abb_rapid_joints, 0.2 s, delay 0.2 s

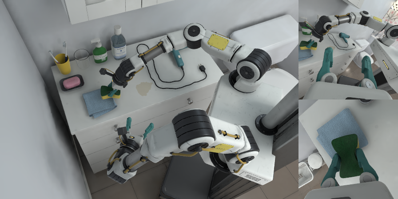R joints 22 90 67 70 85 -43 28, 631 -17 81, 41 21 -89, 45 -90 0, 35. L joints 34 39 2 111 -121 -98 -146, 395 194 286, 3 -99 -13, -99 -5 13, 72. Torso joints 775. Camera 269 571 1103, 14 -51 -85, -93 -36 6
T_ROB_R: MoveAbsJ [21.7,89.9,67.2,70.2,84.7,-43.0,28.3], vmax, fine, tool0;
T_ROB_R: g_MoveTo 35.5;
T_ROB_L: MoveAbsJ [33.6,38.9,1.6,110.5,-120.7,-97.6,-145.6], vmax, fine, tool0;
T_ROB_L: g_MoveTo 72.0;
Set_torso [775.5];

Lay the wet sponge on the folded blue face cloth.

T_ROB_R: MoveAbsJ [4.1,96.8,68.6,44.3,86.8,-44.3,28.6], vmax, fine, tool0;
T_ROB_R: g_MoveTo 34.0;
T_ROB_L: MoveAbsJ [33.6,38.8,1.5,110.6,-120.7,-97.6,-145.6], vmax, fine, tool0;
